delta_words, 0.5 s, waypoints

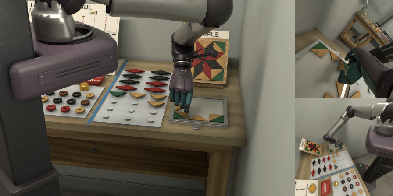R 126 581 1031, 0 100 -5, -8 -5 -100, 22, tips 16 21 107, 17 72 108, 6 43 74, -10 40 66, -22 39 59. Base. Camera 608, 0 46 89, 100 0 0

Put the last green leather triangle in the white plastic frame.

R left 181 up 1 away 111 tipaway 2 cw 6 close 1t500500500i500500500m500500500r500500500l500500501 B500500500
